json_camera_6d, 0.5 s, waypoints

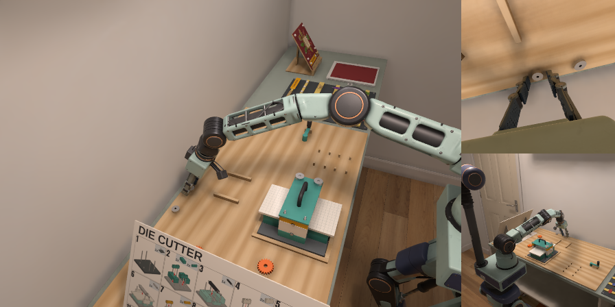R -136 106 1105, -33 59 74, -42 61 -67, 44. Base. Camera 1657, -4 -76 -65
{"arm": {"position": [-0.136, 0.106, 1.105], "rotation": [0.844, 0.534, -0.046, -0.422, 0.610, -0.671], "gripper": 0.044}, "base": [0.000, 0.000, 0.000]}

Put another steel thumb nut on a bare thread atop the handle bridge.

{"arm": {"position": [-0.136, 0.108, 1.106], "rotation": [0.840, 0.540, -0.054, -0.429, 0.600, -0.675], "gripper": 0.004}, "base": [0.000, 0.000, 0.000]}
